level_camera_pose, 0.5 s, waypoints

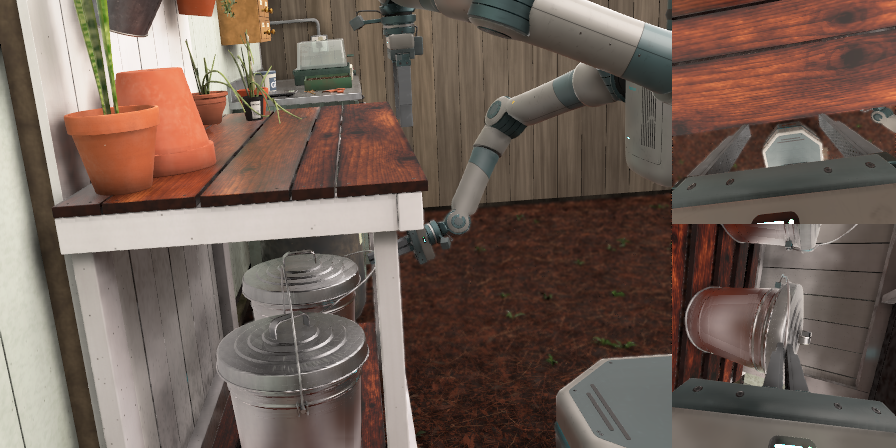R 54 635 1952, -95 28 -14, -28 -96 -2, 4. L 126 188 1504, 0 100 0, 2 0 100, 128. Camera 976, -2 26 97, 100 8 0
R513659738405528486472404498004 L532547626500600500502500600128

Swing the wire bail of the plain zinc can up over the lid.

R494635737403519485481402499000
